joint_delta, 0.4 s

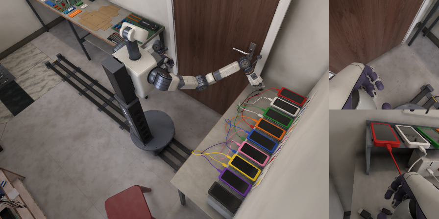R joints 52 13 28 66 -47 -83 81, 639 -611 870, 42 -17 -89, -38 -93 0, 15, tips 17 26 106, 17 68 108, 6 44 74, -10 40 66, -21 39 59. L joints 15 27 -27 126 52 -96 54, 365 63 782, -51 -44 -74, -86 21 46, 14, tips 17 -26 106, 17 -67 108, 7 -43 74, -10 -40 66, -21 -39 60. Torso joints 604. Base. Camera -444 -924 2104, 31 45 -84, 72 -69 -10

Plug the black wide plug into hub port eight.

R477498506461504547537499t500500500i500500500m500500500r500499499l500500500 L500500500500500500500501t500501501i500500500m500500500r500500500l501500499 B500500500
